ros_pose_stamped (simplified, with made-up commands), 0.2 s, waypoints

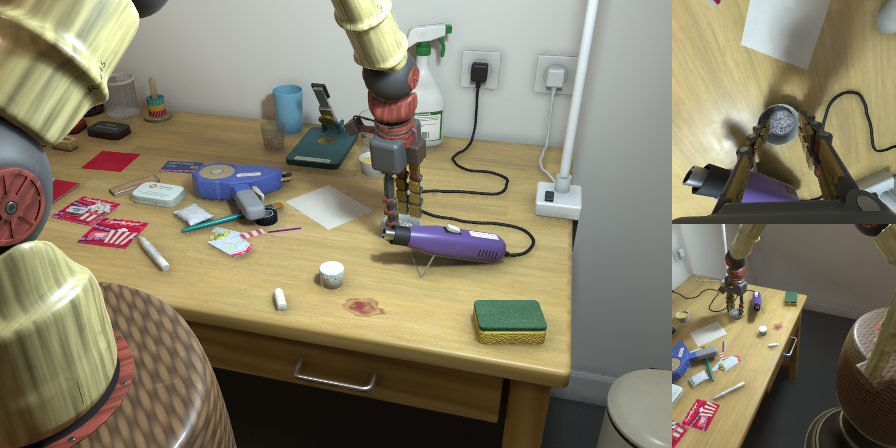R 662 373 40, 16 9 -98, 85 50 18, 47. Camera 76 -503 655, 39 76 -51, 88 -47 -3
pose: {position: {x: 0.6618, y: 0.3729, z: 0.0405}, orientation: {x: 0.496, y: 0.863, z: 0.078, w: 0.046}}
gripper: {position: 0.0467}

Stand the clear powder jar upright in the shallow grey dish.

pose: {position: {x: 0.6616, y: 0.3731, z: 0.0555}, orientation: {x: 0.496, y: 0.863, z: 0.080, w: 0.047}}
gripper: {position: 0.0518}
